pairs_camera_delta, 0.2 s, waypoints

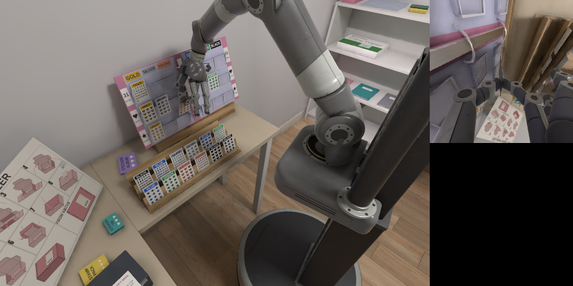R -125 -183 1051, -30 81 51, 70 55 -45, 0, tips 0 -11 175, 30 106 171, 0 8 178, -30 106 170. Base. Camera 1558, -3 -73 -68

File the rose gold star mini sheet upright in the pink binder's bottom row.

position x=-5 y=+6 z=+13 rotation rx=+0.3 ry=+0.1 rz=-0.1 grip=+1 thumb thumb_x=+0 thumb_y=+2 thumb_z=+0 index index_x=+0 index_y=+0 index_z=+0 middle middle_x=+0 middle_y=-6 middle_z=-2 ring ring_x=+0 ring_y=+1 ring_z=+0 | base forward=+0 left=+0 turn_left=+0.0
